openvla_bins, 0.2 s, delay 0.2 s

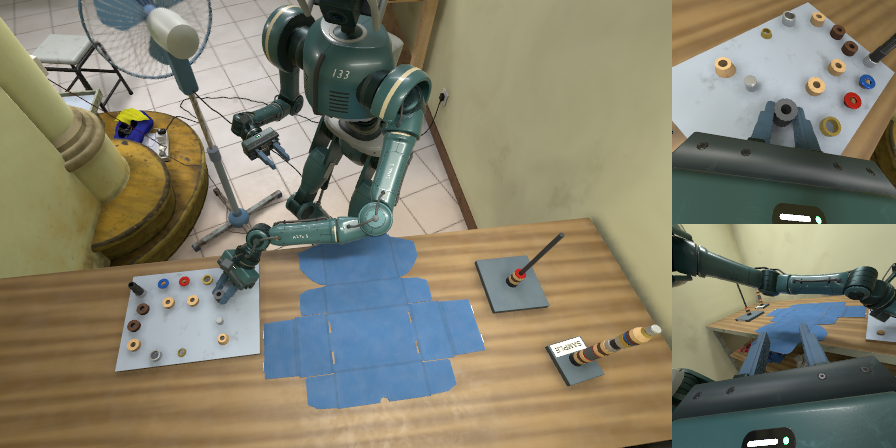R -172 -191 1078, 65 64 -41, -76 54 -37, 42. L -317 196 980, -57 78 25, -68 -62 39, 26. Base. Camera 967, 1 -54 -84

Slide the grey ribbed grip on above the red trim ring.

128 128 128 128 128 128 97 131 113 102 130 127 125 47 128 128 128
